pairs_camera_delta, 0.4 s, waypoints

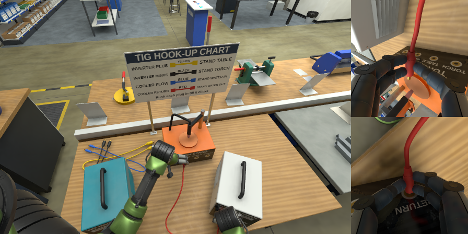R 214 499 776, -18 45 87, -92 -39 1, 8, tips 0 -13 144, 12 12 146, -12 11 146. L 38 228 819, 63 32 71, -78 32 54, 8, tips 0 14 145, 12 -12 145, -12 -10 146. Base. Camera 979, 0 -67 -74

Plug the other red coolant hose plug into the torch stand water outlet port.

R: position x=+5 y=-11 z=+9 rotation rx=+0.5 ry=+0.2 rz=+0.1 grip=-8 thumb thumb_x=+0 thumb_y=+32 thumb_z=-20 index index_x=+0 index_y=-25 index_z=-13 middle middle_x=+0 middle_y=-26 middle_z=-14 | L: position x=+0 y=+0 z=-1 rotation rx=-0.1 ry=+0.0 rz=+0.0 grip=-8 thumb thumb_x=+0 thumb_y=-22 thumb_z=-10 index index_x=+0 index_y=+17 index_z=-8 middle middle_x=+0 middle_y=+18 middle_z=-9 | base forward=+0 left=+0 turn_left=+0.0
